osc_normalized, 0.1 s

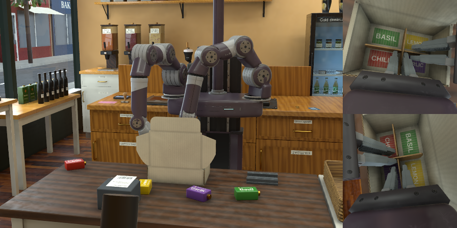R 396 -148 42, 1 57 -82, 100 -1 1, 17. L 375 -103 42, 59 -2 -81, -2 -100 1, 16. Base. Camera 2068 216 593, -96 -20 -19, -21 98 -1

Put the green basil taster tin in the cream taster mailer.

[0.000, 0.000, 0.000, 0.000, 0.000, 0.000, 0.64, 0.000, 0.000, 0.000, 0.000, 0.000, 0.000, 0.66, 0.000, 0.000, 0.000]
